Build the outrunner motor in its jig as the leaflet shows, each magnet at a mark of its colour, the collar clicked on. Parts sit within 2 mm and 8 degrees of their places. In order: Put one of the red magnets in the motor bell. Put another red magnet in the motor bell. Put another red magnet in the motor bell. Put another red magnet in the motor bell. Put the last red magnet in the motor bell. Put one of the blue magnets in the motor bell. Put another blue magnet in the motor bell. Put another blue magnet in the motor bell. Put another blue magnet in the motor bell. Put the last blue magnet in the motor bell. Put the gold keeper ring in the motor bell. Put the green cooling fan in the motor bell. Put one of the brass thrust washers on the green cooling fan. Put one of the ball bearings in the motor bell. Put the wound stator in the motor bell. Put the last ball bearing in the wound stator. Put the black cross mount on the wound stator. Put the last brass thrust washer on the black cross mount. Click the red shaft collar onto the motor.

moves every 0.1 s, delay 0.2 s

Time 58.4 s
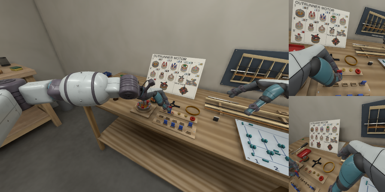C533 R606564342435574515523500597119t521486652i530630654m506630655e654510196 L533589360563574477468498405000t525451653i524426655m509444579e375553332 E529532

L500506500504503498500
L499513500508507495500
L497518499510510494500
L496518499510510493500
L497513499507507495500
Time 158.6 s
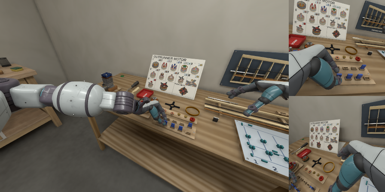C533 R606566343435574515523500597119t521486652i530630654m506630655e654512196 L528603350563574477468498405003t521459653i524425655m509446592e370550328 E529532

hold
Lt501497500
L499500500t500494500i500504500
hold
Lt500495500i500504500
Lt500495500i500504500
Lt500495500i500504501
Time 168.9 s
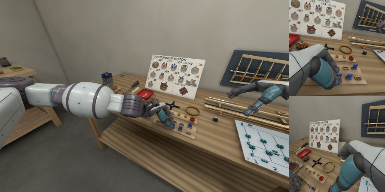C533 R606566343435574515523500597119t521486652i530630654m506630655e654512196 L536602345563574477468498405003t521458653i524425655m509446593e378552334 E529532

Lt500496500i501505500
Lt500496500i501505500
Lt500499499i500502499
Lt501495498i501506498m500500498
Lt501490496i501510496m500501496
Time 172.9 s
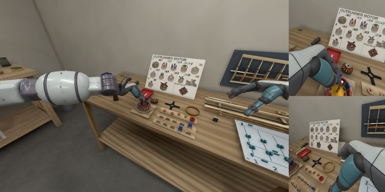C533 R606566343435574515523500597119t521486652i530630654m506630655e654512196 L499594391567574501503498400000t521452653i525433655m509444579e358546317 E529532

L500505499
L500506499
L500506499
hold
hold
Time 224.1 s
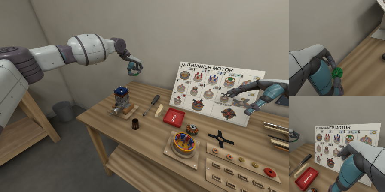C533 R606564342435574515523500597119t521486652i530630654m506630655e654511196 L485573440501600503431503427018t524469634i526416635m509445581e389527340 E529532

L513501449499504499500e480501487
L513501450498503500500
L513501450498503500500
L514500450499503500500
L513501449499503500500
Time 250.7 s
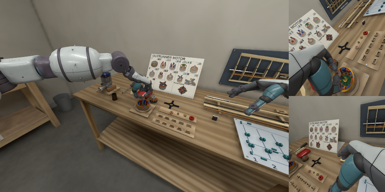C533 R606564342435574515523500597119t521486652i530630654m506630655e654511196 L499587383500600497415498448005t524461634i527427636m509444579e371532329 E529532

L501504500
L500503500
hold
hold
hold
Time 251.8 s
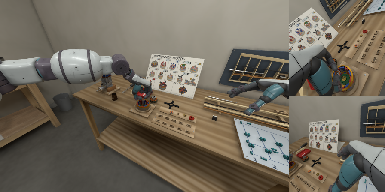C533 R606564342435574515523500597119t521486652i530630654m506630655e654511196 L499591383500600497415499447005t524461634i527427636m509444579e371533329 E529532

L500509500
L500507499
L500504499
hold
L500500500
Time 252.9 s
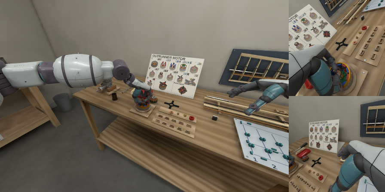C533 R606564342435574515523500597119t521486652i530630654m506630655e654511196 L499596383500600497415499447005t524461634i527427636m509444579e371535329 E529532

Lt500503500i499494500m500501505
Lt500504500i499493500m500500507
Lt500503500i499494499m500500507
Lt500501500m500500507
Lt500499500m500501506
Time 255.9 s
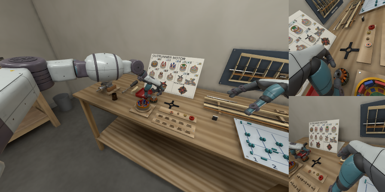C533 R606564342435574515523500597119t521486652i530630654m506630655e654511196 L518600405502600501405502470024t524473633i525411635m509446593e394536343 E529532

L500506500
hold
hold
hold
Lt500496500i500503500
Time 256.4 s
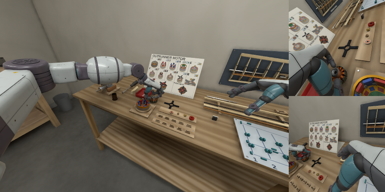C533 R606564342435574515523500597119t521486652i530630654m506630655e654511196 L518604405502600501405502470024t524473633i525411635m509446593e394538344 E529532

Lt500495500i500505500
hold
Lt500497500i500505500
Li500505500
Li500505500
Li500505500
Lt500501500i500501500
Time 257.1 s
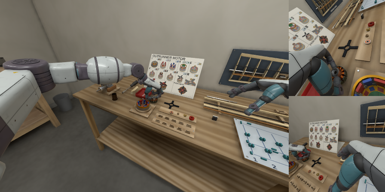C533 R606564342435574515523500597119t521486652i530630654m506630655e654511196 L518604405502600501405502470016t524468634i526418635m509446593e394538344 E529532

Lt501496498i501505498m500500498
Lt501490496i501509495m500501496
Lt501486495i502512494
Lt501488496m500500496
Lt501487496i502513495m500500496
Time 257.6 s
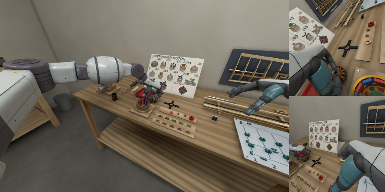C533 R606564342435574515523500597119t521486652i530630654m506630655e654511196 L518604405502600501405502470012t524466633i526421635m509446591e394538344 E529532

Lm500500496
L500498500m500500496
Lt502487495m500500496
L499498500
L500497500m500500496
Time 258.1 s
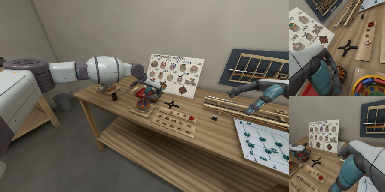C533 R606564342435574515523500597119t521486652i530630654m506630655e654511196 L518604405502600501405502470011t524465633i526422635m509446585e394538344 E529532

L500491500
L500482500
L500470499500499499500m500498498
L500457499500497499500e496483497
L495452494500495500500e491480494
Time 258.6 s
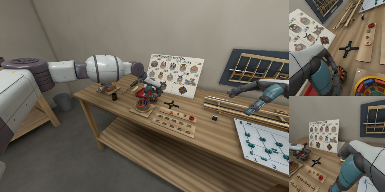C533 R606564342435574515523500597119t521486652i530630654m506630655e654511196 L518601405502600501405502470011t524465633i526421635m509446580e394537343 E529532

L487454484500495500500e483483490
L478465474500495500500e472489483
L471480466499495500500e465496479
L469493463499495500500e463500476
L470498465499496500500
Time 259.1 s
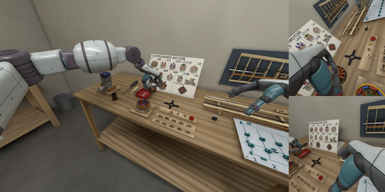C533 R606564342435574515523500597119t521486652i530630654m506630655e654511196 L513579399503600502407503462012t524465633i526421635m509444579e385529338 E529532

L477503473
L487508484499499501500
L495509493
L499505497
hold
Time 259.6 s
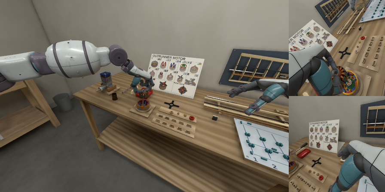C533 R606564342435574515523500597119t521486652i530630654m506630655e654511196 L500579383503600501410503456012t524465633i526421635m509444579e370531328 E529532

hold
hold
L500500500498498500500
L499502500497497500500
L499503500498497500500
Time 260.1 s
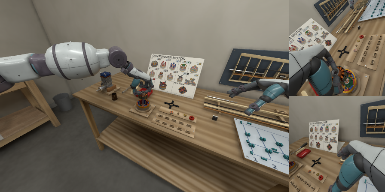C533 R606564342435574515523500597119t521486652i530630654m506630655e654511196 L499580382502600501410502456012t524465633i526421635m509444579e369531327 E529532

L500503499
L500504499
L500505500
L500506500
L500505500
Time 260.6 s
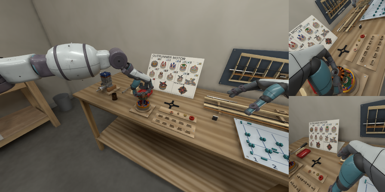C533 R606564342435574515523500597119t521486652i530630654m506630655e654511196 L499583382502600498412501453012t524465633i526421635m509444579e370532328 E529532

L500507500
L500510499
L500513499e500500501
L500514500
L500514500
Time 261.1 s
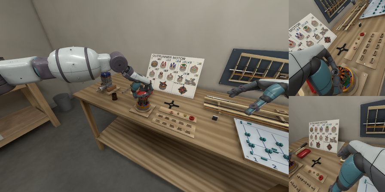C533 R606564342435574515523500597119t521486652i530630654m506630655e654511196 L499587382502600498412501453012t524465633i526421635m509444579e369533328 E529532

L499514499500501500500
L500508500500503500500
L500504500500504500500
L500502500500498500500
L500501499500492500500
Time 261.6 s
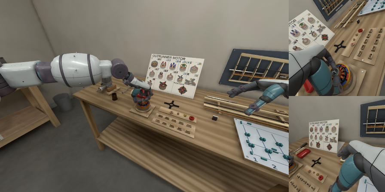C533 R606564342435574515523500597119t521486652i530630654m506630655e654511196 L499595382502600498411501455012t524465633i526421635m509444579e370535328 E529532

L500501499500498500500
L500501500500505500500
L500501500
L500501500500499500500
hold
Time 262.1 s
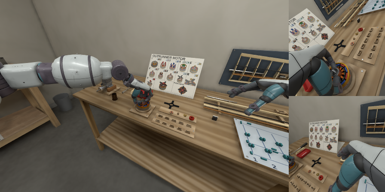C533 R606564342435574515523500597119t521486652i530630654m506630655e654511196 L499596382502600498411501454012t524465633i526421635m509444579e370535328 E529532

hold
hold
hold
L500500500t501494498i501507497
Lt499500500i500501500
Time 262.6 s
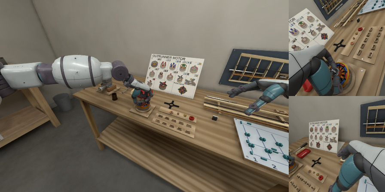C533 R606564342435574515523500597119t521486652i530630654m506630655e654511196 L499597382502600498411501453012t524465633i526421635m509444579e370536328 E529532

Lt500501500i500499500
hold
Lt500501499i500500499
Lt500501499i500500499
Lt500506501i499495500m500500501
Lt500507501i499493500m500501506
Lt500505500m500500507
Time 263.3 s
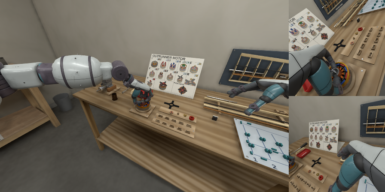C533 R606564342435574515523500597119t521486652i530630654m506630655e654511196 L499597382502600498411501453015t524467633i526419635m509444579e370536328 E529532

Lt501500499m500500507
Lt501497499i500500499m500500507
Li500501500m500501506
Lm500501505
hold
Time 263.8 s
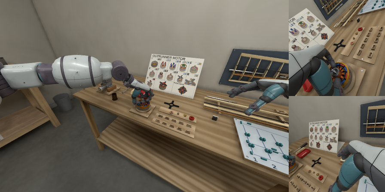C533 R606564342435574515523500597119t521486652i530630654m506630655e654511196 L499597382502600498411501453022t524471633i525413635m509445589e370536328 E529532

Lm500500502
L500494500t500498500i500502500
L500484500t500499500i500502499e500492500
L504471499t500495499i501507498m500500497
L511461497t500499500i500501500m499500500
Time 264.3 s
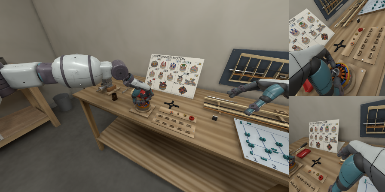C533 R606564342435574515523500597119t521486652i530630654m506630655e654511196 L499595382502600498411501453019t524469633i525414635m509445593e370535328 E529532

L524465495500499500500t500496499i500504499m500500499
L540481492501498500500t500501501i500498501m500500502e528487519
L550495489501497500500e536486523
L553500488502496500500e541489524
L553501487502497500500e543490523
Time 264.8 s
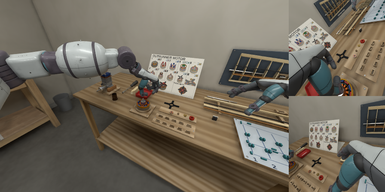C533 R606564342435574515523500597119t521486652i530630654m506630655e654511196 L512581379502600499412501452014t524466633i526418634m509445592e377529333 E529532

L552503487502497500500e542491521
L546511489e539496518
L536525491501498499500e531503514
L523536494
L510540497
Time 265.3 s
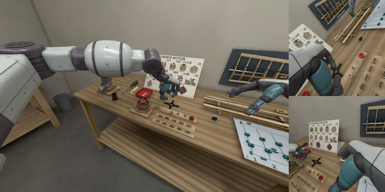C533 R606564342435574515523500597119t521486652i530630654m506630655e654511196 L539584373501600501415502447016t524468633i526416635m509445593e399524345 E529532

L502538499
L499529500e502512502
Re500500500 L499517500e500505501
L499507500
hold
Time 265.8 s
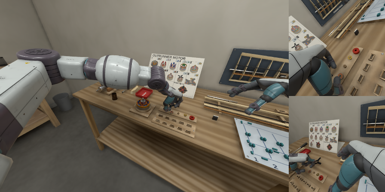C533 R606563342435574515523500597119t521486652i530630654m506630655e654510195 L543601372502600501416502446016t524468633i526416635m509445593e406530348 E529532

hold
hold
L500506500
L500511500
L499513500
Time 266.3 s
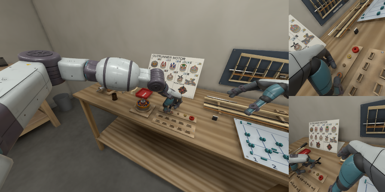C533 R606564342435574515523500597119t521486652i530630654m506630655e654511196 L543603372502600502416503446016t524468633i526416635m509445593e406532348 E529532

L499511500
L500506500
hold
L500500500
hold
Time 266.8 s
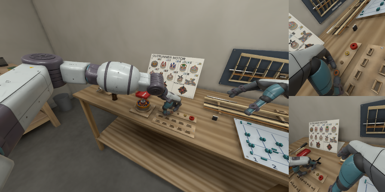C533 R606564342435574515523500597119t521486652i530630654m506630655e654511196 L543608372502600501416503446016t524468633i526416635m509445593e406534348 E529532

Lt500498500i500501500
Lt500495500i500505500
hold
Li501505500
Li501505500
Lt500499500
Lt500498500i500504500
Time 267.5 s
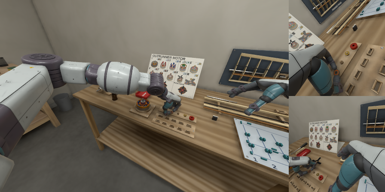C533 R606564342435574515523500597119t521486652i530630654m506630655e654511196 L543608372502600502416503446010t524463633i526421635m509445593e406534348 E529532

Lt500497500i500505500
Lt500501500i499500500
Lt500498498i500502498m500500499
Lm500500496
L500500500t500496499i500504499
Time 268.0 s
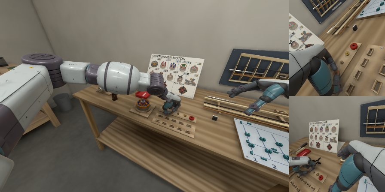C533 R606564342435574515523500597119t521486652i530630654m506630655e654511196 L543608372502600502416503446006t524462634i527426636m509445593e406534348 E529532

L500499500m500500496
Lt500496499m500500497
L500499500t501495498i501504498m500500496
L500498500t501494498i501505498
L500495500i501506498m500500497
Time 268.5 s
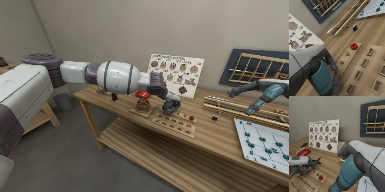C533 R606564342435574515523500597119t521486652i530630654m506630655e654511196 L543608372502600502416503446005t524461633i527426635m509445588e406534348 E529532

L500488500
L500478500t500492497i501507497m500500497e500488499
L499464500t501491497i502508496m500500497e496482497
L496454501e494479496
L484452505t501490496i501509495m500499497e484481491
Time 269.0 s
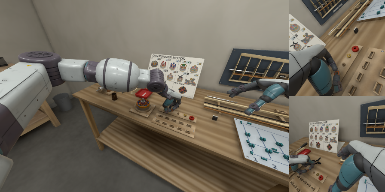C533 R606563342435574515523500597119t521486652i530630654m506630655e654511195 L543602372503600502416503446005t524461634i527427636m509445584e406531348 E529532

L468465507500501501500e472491487
L456478512e461496482
L448492513
L446498513
L447500513500500501500
